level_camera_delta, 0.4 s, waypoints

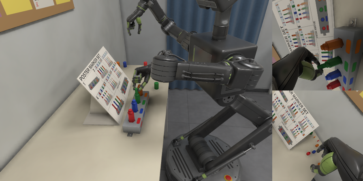R -36 293 1170, -1 100 1, -96 0 -29, 27, tips 15 18 125, 15 76 126, 7 44 74, -10 40 66, -21 39 60. L -35 473 772, -41 53 -74, 86 -3 -50, 3, tips 16 -35 125, 15 -61 125, 7 -45 66, -10 -42 59, -21 -41 54. Base. Camera 599, -4 53 85, 100 8 0

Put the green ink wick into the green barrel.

R500500500t500500500i500500500m500500500r500500500l501500500 L501516500500500500497t500494498i501506498m500500500r500500500l500500500 B500500500
